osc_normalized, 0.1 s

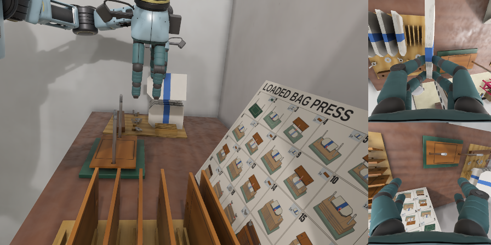R 487 -85 268, -5 37 -93, -10 92 37, 106, tips 19 -61 131, 19 61 131, -19 61 131, -19 -61 131. L 508 327 224, 3 -19 -98, 4 -98 19, 4, tips 19 9 129, 19 -11 131, -19 -10 131, -19 10 131. Base. Camera 517 -639 333, 10 96 -27, 99 -7 10

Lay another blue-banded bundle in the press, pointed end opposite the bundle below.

[0.029, 0.123, 0.003, 0.000, 0.000, 0.000, -0.91, 0.000, 0.000, 0.000, 0.000, 0.000, 0.000, 0.000, 0.000, 0.000, 0.000, 0.000, 0.000, -0.028, -0.109, -0.001, -0.121, -0.012, 0.007, 1.00, 0.000, 0.000, 0.000, 0.000, 0.000, 0.000, 0.000, 0.000, 0.000, 0.000, 0.000, 0.000, 0.000, 0.000, 0.000]
